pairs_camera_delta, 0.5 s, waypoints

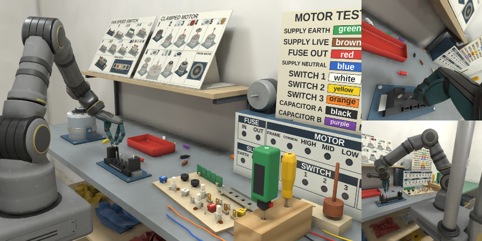R -228 70 1210, 4 97 23, 100 -3 -4, 0, tips 13 30 104, 19 39 104, 6 48 106. Base. Camera 442, 0 -97 -23

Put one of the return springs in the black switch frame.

position x=+2 y=+16 z=+5 rotation rx=-0.1 ry=-10.0 rz=-2.5 thumb thumb_x=-1 thumb_y=+5 thumb_z=-1 index index_x=+1 index_y=+3 index_z=+1 middle middle_x=+0 middle_y=-5 middle_z=-2 | base forward=+0 left=+0 turn_left=+0.0
